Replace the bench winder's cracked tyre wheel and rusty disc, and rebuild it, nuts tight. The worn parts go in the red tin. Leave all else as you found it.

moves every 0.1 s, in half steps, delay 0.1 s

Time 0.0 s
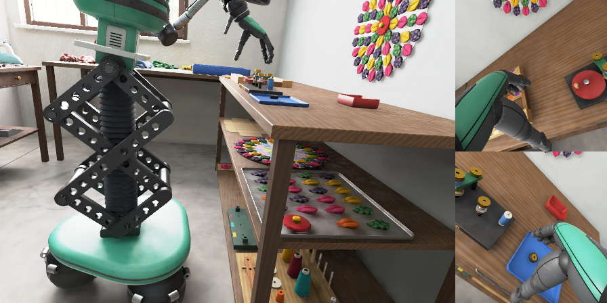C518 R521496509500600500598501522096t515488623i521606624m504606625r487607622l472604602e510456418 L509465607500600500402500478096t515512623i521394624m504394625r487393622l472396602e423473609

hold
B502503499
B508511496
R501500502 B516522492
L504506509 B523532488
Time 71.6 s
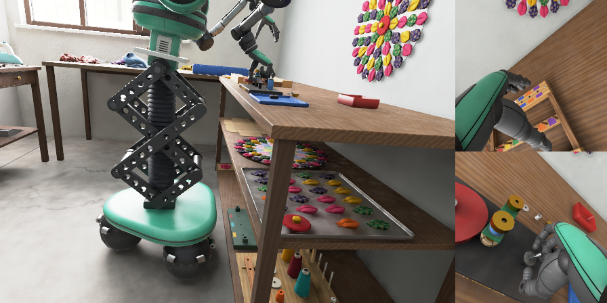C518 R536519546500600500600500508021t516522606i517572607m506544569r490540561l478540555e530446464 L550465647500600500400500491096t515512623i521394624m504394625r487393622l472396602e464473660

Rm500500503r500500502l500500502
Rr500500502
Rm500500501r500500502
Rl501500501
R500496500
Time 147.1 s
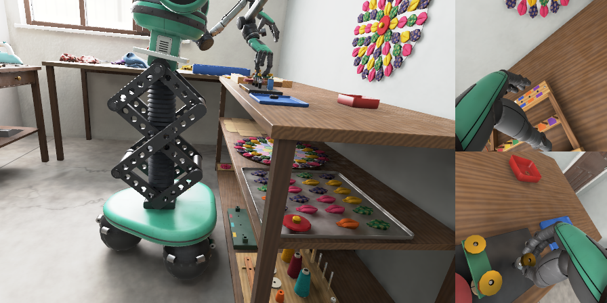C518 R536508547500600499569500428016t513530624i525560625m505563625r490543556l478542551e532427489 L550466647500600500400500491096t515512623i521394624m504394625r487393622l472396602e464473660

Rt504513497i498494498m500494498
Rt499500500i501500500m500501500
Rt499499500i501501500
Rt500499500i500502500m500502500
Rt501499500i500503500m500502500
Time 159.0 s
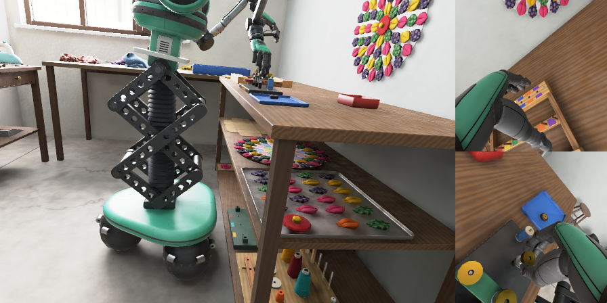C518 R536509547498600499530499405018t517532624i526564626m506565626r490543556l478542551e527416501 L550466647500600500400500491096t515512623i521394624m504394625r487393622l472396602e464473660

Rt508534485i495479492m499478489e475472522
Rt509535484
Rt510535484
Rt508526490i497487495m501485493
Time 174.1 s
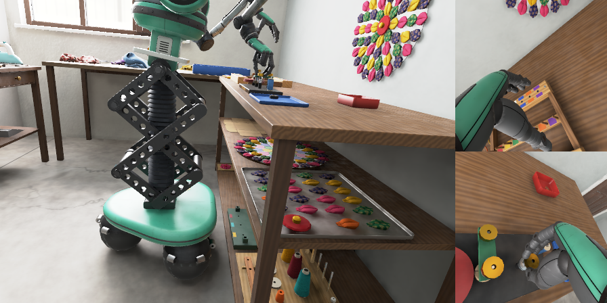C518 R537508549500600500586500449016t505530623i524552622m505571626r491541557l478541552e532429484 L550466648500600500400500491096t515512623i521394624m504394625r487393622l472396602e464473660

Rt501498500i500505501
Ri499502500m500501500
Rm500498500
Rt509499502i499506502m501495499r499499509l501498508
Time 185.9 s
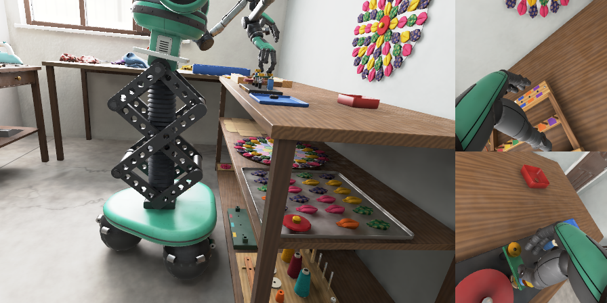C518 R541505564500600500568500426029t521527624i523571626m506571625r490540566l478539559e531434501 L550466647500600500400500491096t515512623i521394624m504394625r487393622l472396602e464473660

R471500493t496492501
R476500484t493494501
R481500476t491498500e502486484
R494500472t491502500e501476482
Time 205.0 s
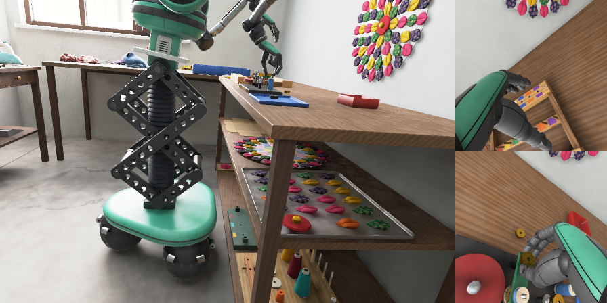C518 R548509566500600500599500489018t517530624i525564625m506562624r490543556l478542551e533433488 L550466647500600500400500491096t515512623i521394624m504394625r487393622l472396602e464473660

R500500500500498500500t501536483m499485493
R502498499500484500500t501535484i496481493
R501498497500474500500
R501498497500480500500t500531487i499482494m500488495
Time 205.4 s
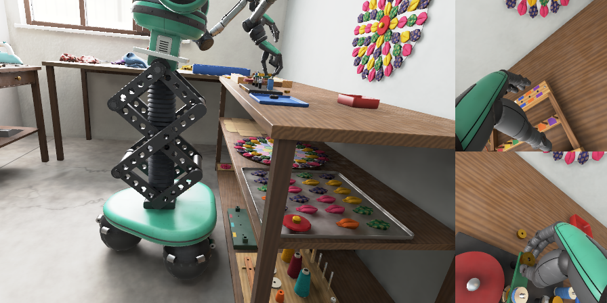C518 R548509566500600500600500497018t517530624i523564625m506562624r490543556l478542551e533433486 L550466647500600500400500491096t515512623i521394624m504394625r487393622l472396602e464473660

Rt500533485i498481493m500487494
Rt500532486
Rt499531487i497483494m500488495
R502498499500494500500t499523492i498487496m500491496
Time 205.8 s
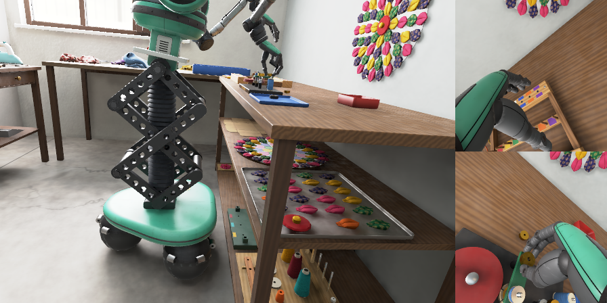C518 R548509566500600500600500503018t516530624i524564625m506562624r490543556l478542551e533433484 L550466647500600500400500491096t515512623i521394624m504394625r487393622l472396602e464473660

R503500501500454500500t500508498i499496499m500497499e498488464
R502498504500420500500t501500500i500501500m499500500
R501498502500438500500t501500500i500502500m500501500
R501498502502476499500t501499500i500502500m500502500
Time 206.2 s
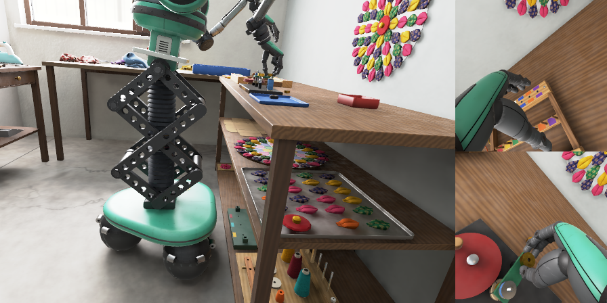C518 R548509566500600499592501539021t516528625i524565626m506563625r490543556l478542551e532431477 L550465647500600500400500491096t515512623i521394624m504394625r487393622l472396602e464473660

Ri500502500m500502500
Rt499495499i500505500m500506500r500499501l500499501
Rt499494499i500505500m500507500r500499502
Rt499495499i499504500r500498506l501498505
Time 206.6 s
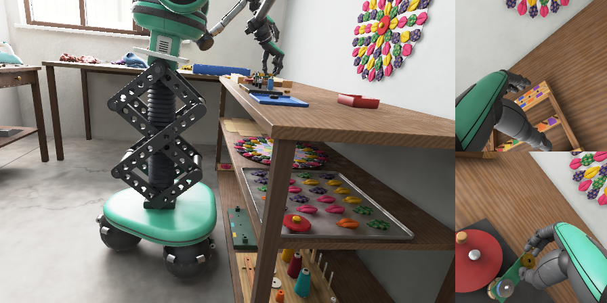C518 R548509567500600500590500543029t516524624i525569625m506568625r490542556l478541551e532431475 L550466648500600500400500491096t515512623i521394624m504394625r487393622l472396602e464473660

Rt499498500m500502500r500499504l500499504
R499500498500506500500t499501500r500499507l501499506
R500500500500540500500e504500533
R498500501500568500500r500499504l501499503
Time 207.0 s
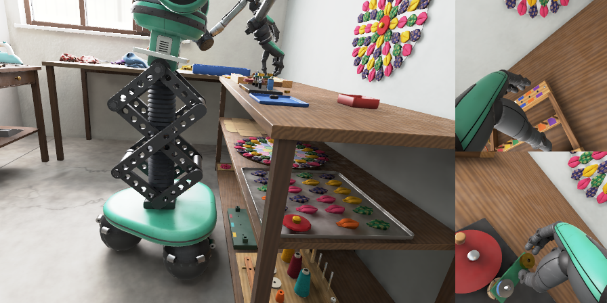C518 R548509566500600500593500538035t515521624i524571626m506571625r490541563l478540557e532431475 L550465647500600500400500491096t515512623i521394624m504394625r487393622l472396602e464473660

R496500502500552500500
Rl500500501
hold
hold
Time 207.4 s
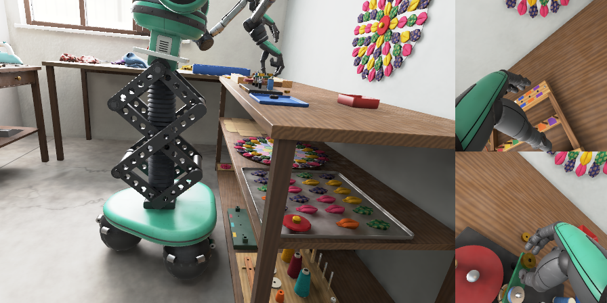C518 R548509567500600500600500509034t515522624i524571626m506571625r490540566l479539559e533433483 L550466648500600500400500491096t515512623i521394624m504394625r487393622l472396602e464473660

hold
R518500490
R533500481
R535500480
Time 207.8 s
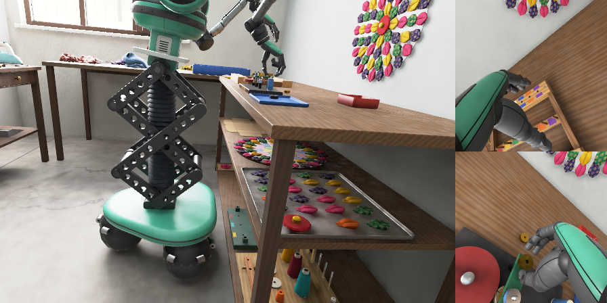C518 R550509565500600500600500509036t515520624i524571626m506571625r490540566l479539559e533433482 L550466647500600500400500491096t515512623i521394624m504394625r487393622l472396602e464473660

R531500486e499496492
R530500498t501508500e499494503
R527500512t502509500
R520498522t504509500
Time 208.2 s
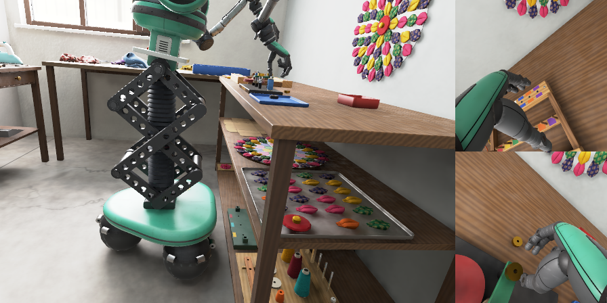C518 R557509563500600500600500509038t512518624i524571626m506571625r490540566l479539559e532432479 L550465647500600500400500491096t515512623i521394624m504394625r487393622l472396602e464473660

R509498526t505507500
R497500529t506504500
R489500531t511504500
R477500523t509499500
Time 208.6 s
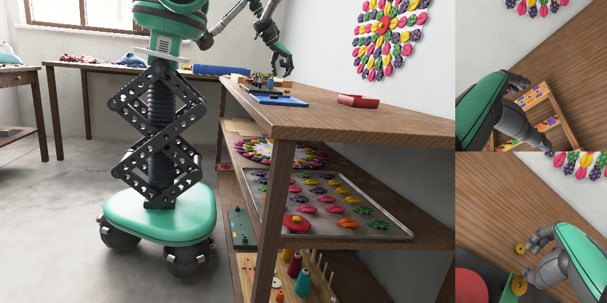C518 R559509568500600500600500509028t512529624i524571626m506571625r490540566l479539559e533433483 L550465647500600500400500491096t515512623i521394624m504394625r487393622l472396602e464473660

R472500512t506495501
R472500501t502494501
R474500490t499493501
R480500480t497493501
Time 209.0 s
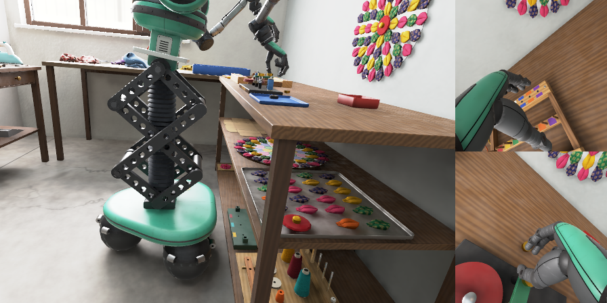C518 R553509570500600500600500509030t521526624i524571626m506571625r490540566l479539559e533433486 L550466648500600500400500491096t515512623i521394624m504394625r487393622l472396602e464473660

R489500474t495494500e498490486
R501500471t492495500
R511500471t490498500
R523500477t490502500
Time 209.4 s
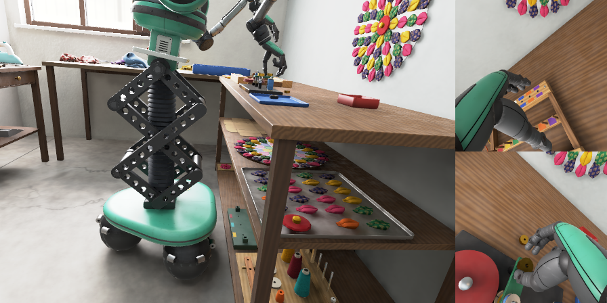C518 R551509566500600501600500509040t520517625i524571626m506571625r490540566l479539559e533432482 L549466648500600500400500491096t515512623i521394624m504394625r487393622l472396602e464473660

R530500485t492505499
R532500497t495508499
R528498510t499509499
R518498521t501506499
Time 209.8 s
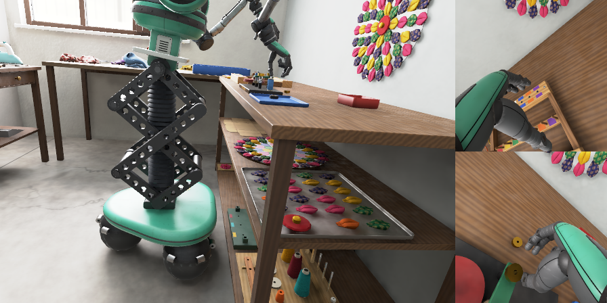C518 R557509563500600500600500509037t510520624i524571626m506571625r490540566l479539559e532432479 L550466647500600500400500491096t515512623i521394624m504394625r487393622l472396602e464473660

R508498525t504504500
R496500526t505502500
R487500525t507500501
R478500520t507497501
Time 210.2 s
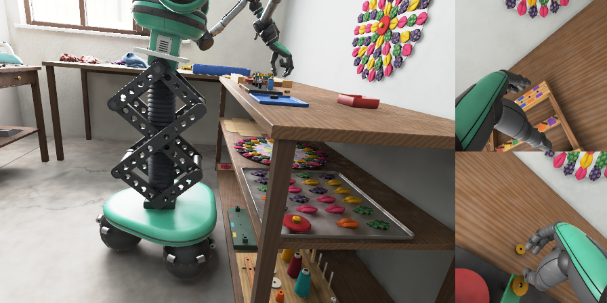C518 R559509568500600500600500509028t510529623i524571626m506571625r490540566l479539559e533433483 L550465647500600500400500491096t515512623i521394624m504394625r487393622l472396602e464473660

R472500512t507493502e499492518
R470502502t505490502e499490507
R470502491t502488502e500498496
R476502480t498488502
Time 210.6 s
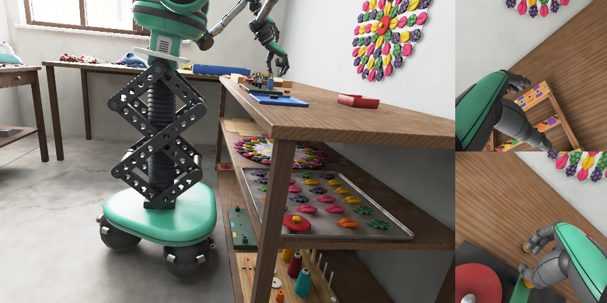C518 R554508571500600500600500509028t521529624i524571626m506571625r490540566l479539559e533432486 L550466648500600500400500491096t515512623i521394624m504394625r487393622l472396602e464473660

R485502471t495489501
R500498470t493493500
R511500471t492497500
R520500480t494502500
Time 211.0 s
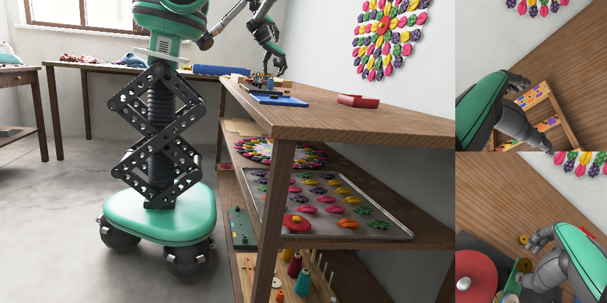C518 R552509565500600500600500509042t517515625i524571626m506571625r490540566l479539559e533432482 L550465647500600500400500491096t515512623i521394624m504394625r487393622l472396602e464473660

R526498489t496505500
R526498500t499506499
R524500509t501508499
R517500519t503507499
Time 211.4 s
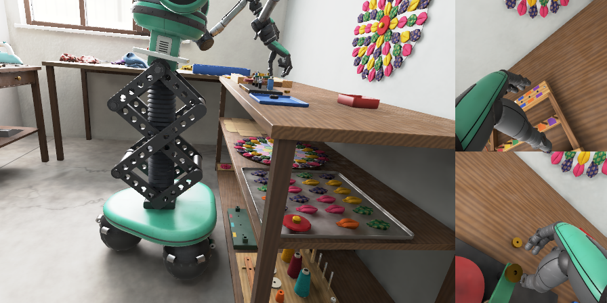C518 R557509563500600500600500509039t510518625i524571626m506571625r490540566l479539559e532432479 L550465647500600500400500491096t515512623i521394624m504394625r487393622l472396602e464473660

R509498526t505506500
R497498529t507505500e500496530
R488500527t507502500
R476500521t507498501
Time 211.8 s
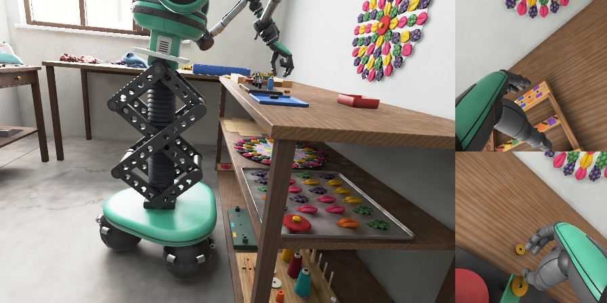C518 R559508568500600500600500509029t512528623i524571626m506571625r490540566l479539559e533433483 L550465647500600500400500491096t515512623i521394624m504394625r487393622l472396602e464473660

R471502513t506495501
R470502500t504492502
R469502489t501490502
R464500478t498489502
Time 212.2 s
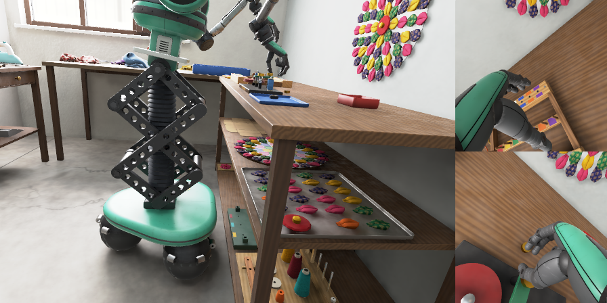C518 R554508570500600501600500509027t522529623i524571626m506571625r490540566l479539559e533433486 L550466648500600500400500491096t515512623i521394624m504394625r487393622l472396602e464473660

R465500474498500501500t495489501
R478500479t493493500
Rt496500500
Rt498503500
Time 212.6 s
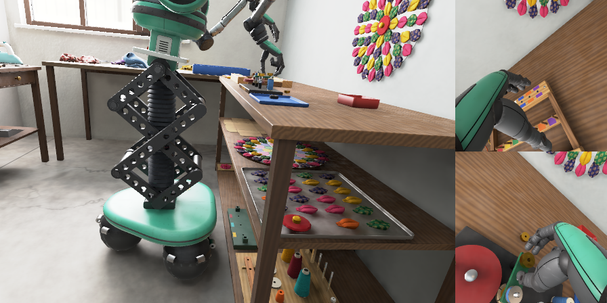C518 R548508566500600500600500509039t516518625i524571626m506571625r490540566l479539559e533432483 L550465647500600500400500491096t515512623i521394624m504394625r487393622l472396602e464473660

Rt499504500
hold
hold
R516498491
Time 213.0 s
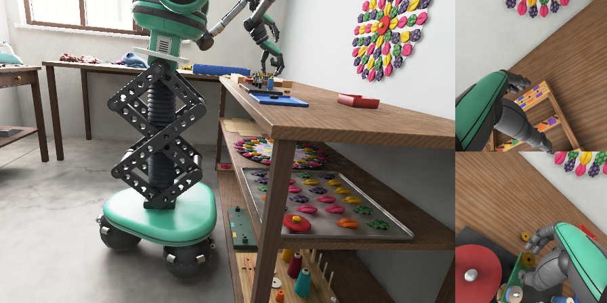C518 R548508566500600500600500509035t515521625i524571626m506571625r490540566l479539559e533432483 L550466647500600500400500491096t515512623i521394624m504394625r487393622l472396602e464473660

R533500486e498492486
R535500485e498494486
R531498491t500504499
R530500500t501509499
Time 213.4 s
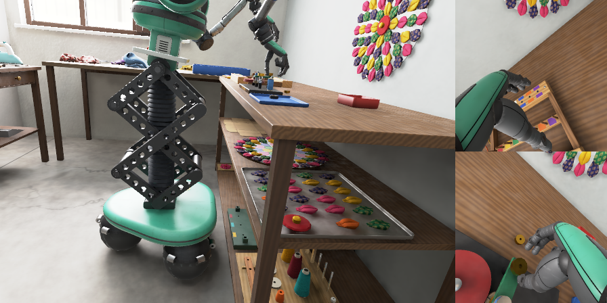C518 R554508564500600500600500509041t513515625i524571626m506571625r490540566l479539559e532431480 L549465647500600500400500491096t515512623i521394624m504394625r487393622l472396602e464473660

R528500510t503510499
R520500520t505510499
R510500528t506508499
R496500530t506505500
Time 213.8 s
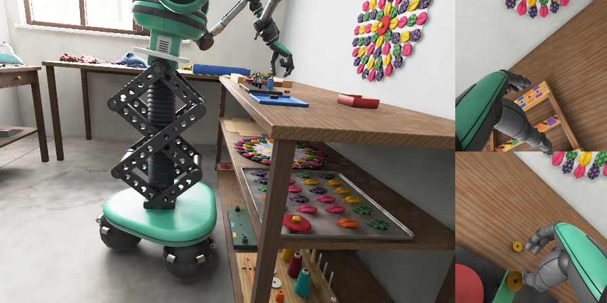C518 R559508566500600500600500509031t512525624i524571626m506571625r490540566l479539559e532432481 L550465647500600500400500491096t515512623i521394624m504394625r487393622l472396602e464473660

R486500528t506501500
R480500520t503498501
R474500509t502496501
R473498499t498495501e499492503
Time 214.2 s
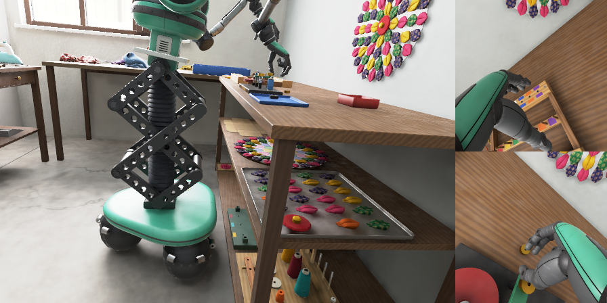C518 R556508571500600500600500509029t518528624i524572626m506571625r490540566l479539559e533433486 L550466648500600500400500491096t515512623i521394624m504394625r487393622l472396602e464473660

R476500489t496494501
R480500480t494492501
R488500472t493492501
R502500469t493494500
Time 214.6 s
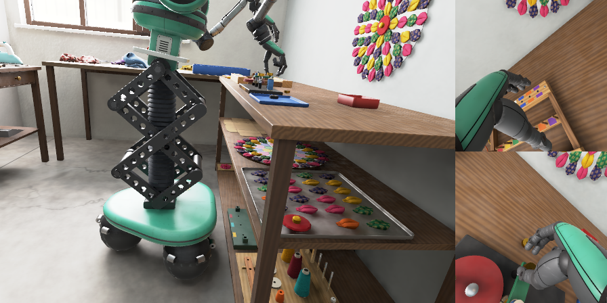C518 R551508569500600500600500509034t520523625i524571626m506571625r490540566l479539559e533432485 L550466648500600500400500491096t515512623i521394624m504394625r487393622l472396602e464473660

R513500470t492498499
R523500477t493502499
R529498487t495506499
R529498501t499506499
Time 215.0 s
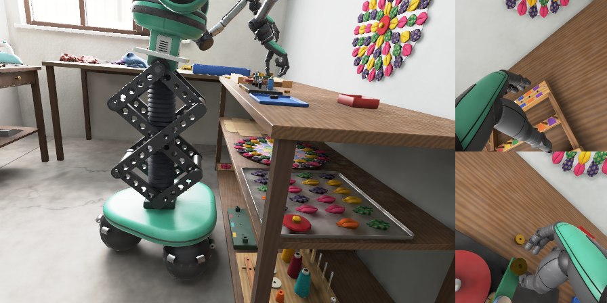C518 R554508563500600500600500509040t511516624i524572626m506571625r490540566l479539559e532432480 L550465647500600500400500491096t515512623i521394624m504394625r487393622l472396602e464473660

R524498511t502506499e500496511
R517500519t503505500
R508498525t505505500
R497500528t507504501
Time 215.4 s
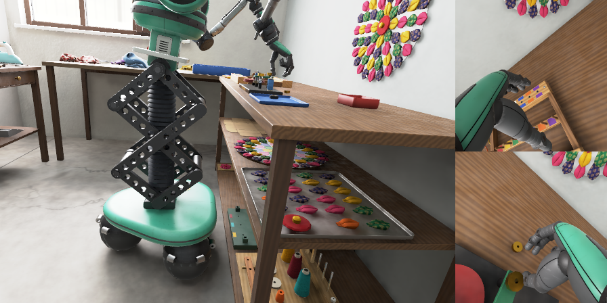C518 R559508566500600500600500509034t508523623i524572626m506571625r490540566l479539559e532432481 L550465647500600500400500491096t515512623i521394624m504394625r487393622l472396602e464473660

R488500527t508501501
R478500520t508497501
R472500512t506494501
R470502500t504492501
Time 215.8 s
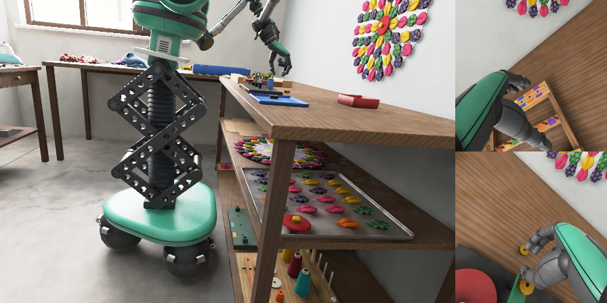C518 R557508571500600500600500509027t516529623i524572626m506571625r490540566l479539559e533433486 L550466647500600500400500491096t515512623i521394624m504394625r487393622l472396602e464473660

R472502490t501491501
R478502479t498491501
R486502473t496492501
R498500470t493494501e499490477
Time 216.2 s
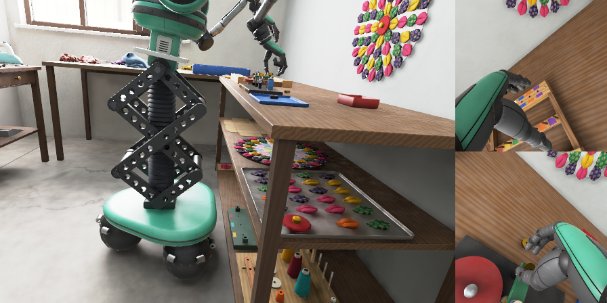C518 R552508569500600500600500509034t522522624i524572626m506571625r490540566l479539559e533433485 L550466648500600500400500491096t515512623i521394624m504394625r487393622l472396602e464473660

R510500472t492497500
R521500478t491502500
R528500484t493506499
R529500496t495509499
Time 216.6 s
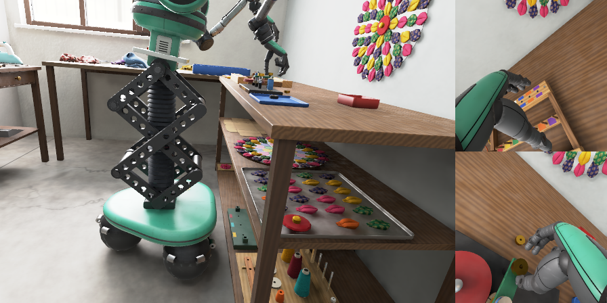C518 R554508564500600500600500509044t514512625i524572626m506571625r490540566l479539559e532432480 L549465647500600500400500491096t515512623i521394624m504394625r487393622l472396602e464473660

R526500510t499511499
R518500521t502509500
R509498526t505508500
R497498528t507506500
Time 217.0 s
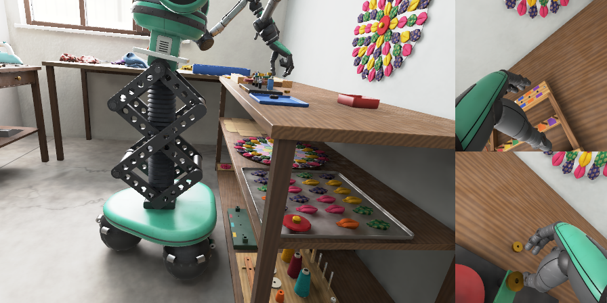C518 R559508566500600500600500509034t508523624i524572626m506571625r490540566l479539559e533432481 L550465647500600500400500491096t515512623i521394624m504394625r487393622l472396602e464473660

R487500525t508502500
R478500520t507498501e499496522
R472502512t506495501
R470502500t504493501
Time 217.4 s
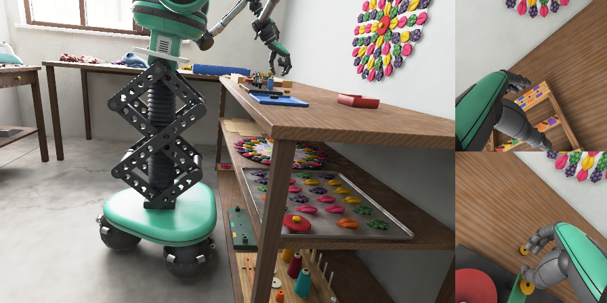C518 R556508571500600500600500509027t516529624i524572626m506571625r490540566l479539559e533433486 L550465647500600500400500491096t515512623i521394624m504394625r487393622l472396602e464473660

R471500489t501493501
R469498479t498491501
R468498472t496492501
R480498480t495495500
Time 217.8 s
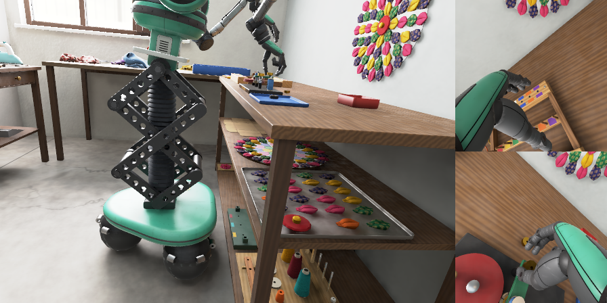C518 R550508568500600500600500509034t519522624i524572626m506571625r490540566l479539559e533432485 L550466648500600500400500491096t515512623i521394624m504394625r487393622l472396602e464473660

Rt496499500
Rt498502500
hold
R498500501t500502500
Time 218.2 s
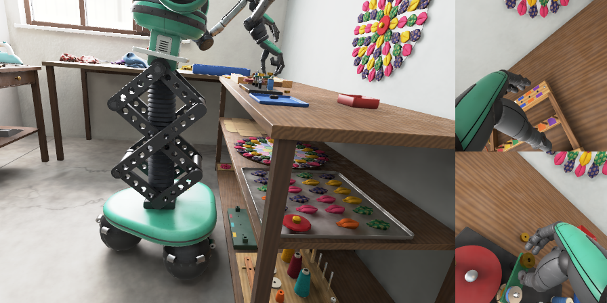C518 R548508567500600500600500509036t515521625i524572626m506571625r490540566l479539559e532432483 L550466647500600500400500491096t515512623i521394624m504394625r487393622l472396602e464473660

hold
R508500494
R524500485
R533500481e498494481
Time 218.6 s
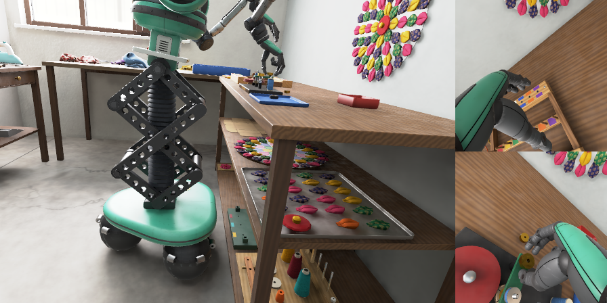C518 R550508566500600500600500509035t515522625i524572626m506571625r490540566l479539559e532432483 L550465647500600500400500491096t515512623i521394624m504394625r487393622l472396602e464473660

R535500485
R533498495t500506499
R528498505t502509499
R522500516t503509499
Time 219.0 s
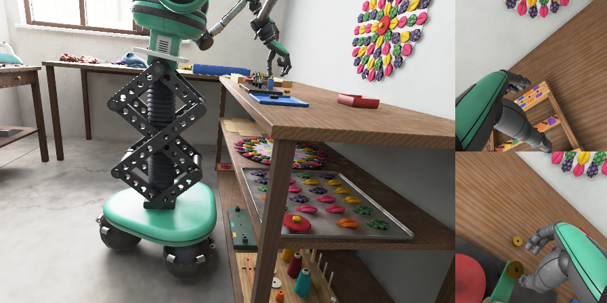C518 R556508563500600500600500509037t512519624i524572626m506571625r490540566l479539559e532431479 L550465647500600500400500491096t515512623i521394624m504394625r487393622l472396602e464473660

R513500525t504505500
R501500528t504502500
R492500527t504499501
R484500522t503497501
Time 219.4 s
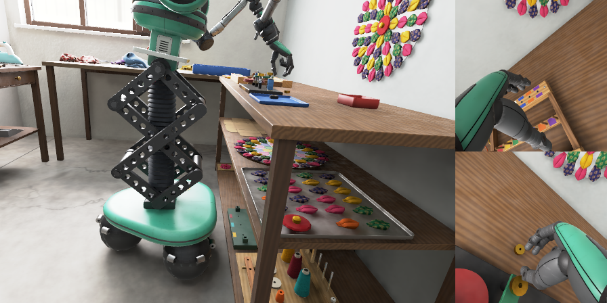C518 R559508568500600500600500509028t515528623i524572626m506571625r490540566l479539559e533432483 L550466647500600500400500491096t515512623i521394624m504394625r487393622l472396602e464473660

R478500514t501495501
R473500503t500495500e500496509
R473500492t498494500e499492498
R473500483t497495500e500494489
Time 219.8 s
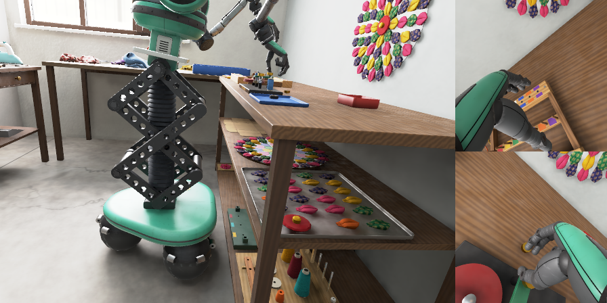C518 R554508571500600500600500509031t519525624i524572626m506571625r490540566l479539559e533433487 L550466647500600500400500491096t515512623i521394624m504394625r487393622l472396602e464473660

R472498475t495496500e499492478
R475498478t497500500i500495500m500496500
R486498488
Ri500494500m500496500
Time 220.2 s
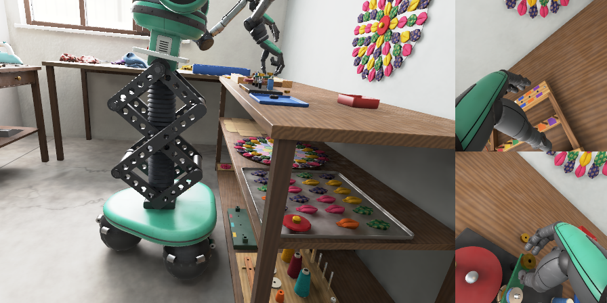C518 R548508567500600500600500509034t515521624i524569626m506569625r490540566l479539559e532431484 L550465647500600500400500491096t515512623i521394624m504394625r487393622l472396602e464473660

Ri500495500m500496500
Rm500496500
Rt500503500i500499500m501500500
Rt500510499i500496499m500498499r500500499l500500499
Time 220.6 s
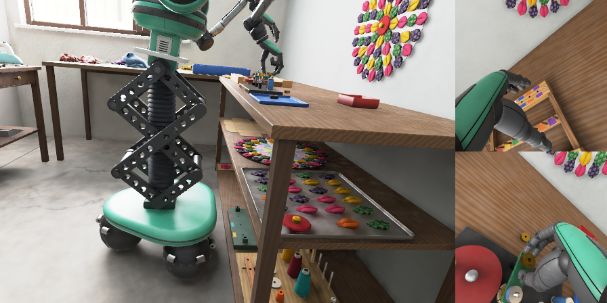C518 R548508567500600500600500509028t515521624i524564626m506565625r490540566l479539559e532431483 L550466647500600500400500491096t515512623i521394624m504394625r487393622l472396602e464473660

Rt501516497i499493498m500495498r500500497l500500497
Rt501519495i499491497m499492497l501500497
Rt501512497m500494498r500500497
R500498500500478500500t501513496i499490497m500492497r500500497l501501498
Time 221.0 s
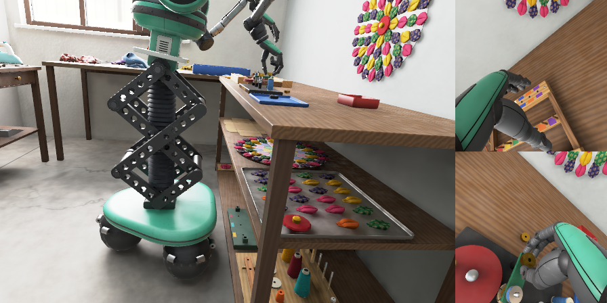C518 R548508567500600500600500509019t516529623i524562625m506564624r490540563l479539557e532431483 L550466647500600500400500491096t515512623i521394624m504394625r487393622l472396602e464473660

R500498500500436500500t501514496l501500498e495490448
R501496497500408500500t501515496r500500497l500500498
R499492498502400499500t502516495m499491497r500500497l500500498e486484428
R500490500504422498500t502517495i498491497l500500498
